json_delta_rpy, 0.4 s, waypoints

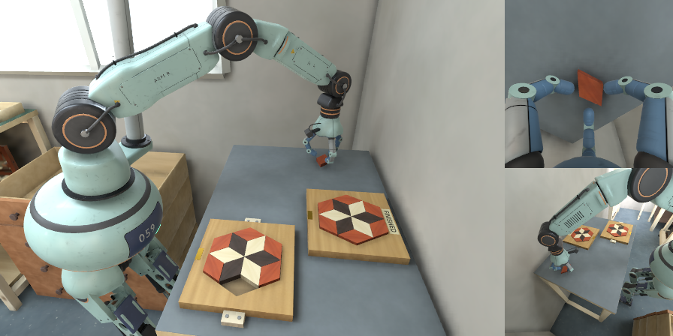R 469 427 20, -1 -1 -100, -43 90 0, 48, tips 0 -32 132, 28 16 133, -28 16 132. Base. Camera 522 -455 509, -28 80 -53, 95 32 -2

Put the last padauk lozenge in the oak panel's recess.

{"arm": {"position": {"x": 0.0, "y": 0.0, "z": -10.3}, "rotation": {"roll": 0.3, "pitch": -0.5, "yaw": 0.0}, "thumb": {"thumb_x": 0.0, "thumb_y": -0.1, "thumb_z": 0.0}, "index": {"index_x": 0.1, "index_y": 0.0, "index_z": -0.1}, "middle": {"middle_x": -0.1, "middle_y": 0.0, "middle_z": -0.1}}, "base": {"forward": 0.1, "left": -0.1, "turn_left": 0.0}}
